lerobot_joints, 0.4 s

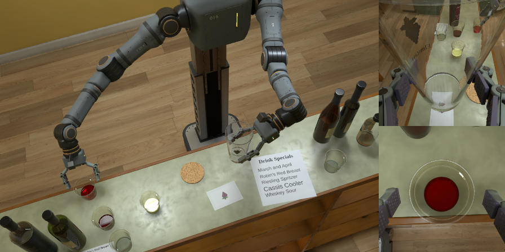R joints 17 68 46 86 -60 -44, 501 -729 1151, 59 -3 -81, -5 -100 0, 106. L joints 68 -17 43 55 -79 118, 683 -161 1393, 14 -92 -35, -99 -15 0, 70. Torso joints 942. Camera 1261 -418 2504, -54 10 -83, 30 95 -8
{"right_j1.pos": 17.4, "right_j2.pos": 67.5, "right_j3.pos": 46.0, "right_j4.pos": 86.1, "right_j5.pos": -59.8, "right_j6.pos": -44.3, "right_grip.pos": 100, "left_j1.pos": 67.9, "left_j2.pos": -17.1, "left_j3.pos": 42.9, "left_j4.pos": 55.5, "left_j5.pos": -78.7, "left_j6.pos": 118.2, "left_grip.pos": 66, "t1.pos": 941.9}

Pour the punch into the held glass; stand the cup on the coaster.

{"right_j1.pos": 27.3, "right_j2.pos": 60.5, "right_j3.pos": 36.3, "right_j4.pos": 77.7, "right_j5.pos": -59.5, "right_j6.pos": -50.3, "right_grip.pos": 100, "left_j1.pos": 67.6, "left_j2.pos": -17.2, "left_j3.pos": 43.6, "left_j4.pos": 55.4, "left_j5.pos": -79.0, "left_j6.pos": 118.4, "left_grip.pos": 55, "t1.pos": 942.1}
